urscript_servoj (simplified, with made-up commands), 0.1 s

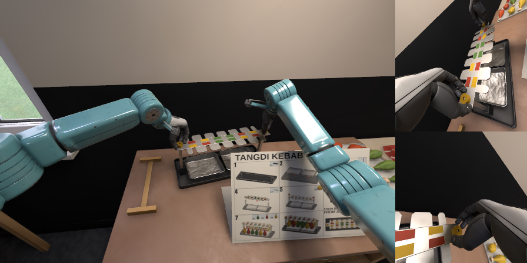R joints 66 24 -28 69 12 -92 45, 663 -346 180, -1 0 -100, 81 -59 0, 26, tips 14 26 124, 24 67 125, 6 67 125. L joints 91 18 -83 76 66 -60 28, 606 14 179, 0 1 -100, -83 56 1, 28, tips 15 -25 124, 24 -68 126, 6 -67 125. Torso joints 313. Base. Head -6 36. Camera 153 -9 564, 80 -8 -59, -10 -99 0
right: servoj([1.1564, 0.4200, -0.4892, 1.2001, 0.2179, -1.6070, 0.7875])
right: rq_move(186)
right: set_thumb([0.014, 0.026, 0.124])
right: set_index([0.024, 0.067, 0.125])
right: set_middle([0.006, 0.067, 0.125])
left: servoj([1.5807, 0.3081, -1.4518, 1.3327, 1.1601, -1.0495, 0.4881])
left: rq_move(182)
left: set_thumb([0.015, -0.025, 0.124])
left: set_index([0.024, -0.068, 0.126])
left: set_middle([0.006, -0.067, 0.125])
set_torso([0.313])
set_base([0.000, 0.000, 0.0000])
set_head([-0.1010, 0.6346])

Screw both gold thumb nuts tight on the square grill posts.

right: servoj([1.1283, 0.5239, -0.4621, 1.2229, 0.5311, -1.4363, 0.3478])
right: rq_move(184)
left: servoj([1.5892, 0.2258, -1.4732, 1.3648, 0.9026, -1.2923, 1.0714])
left: rq_move(180)
left: set_middle([0.006, -0.068, 0.125])
set_base([0.000, 0.000, -0.0001])
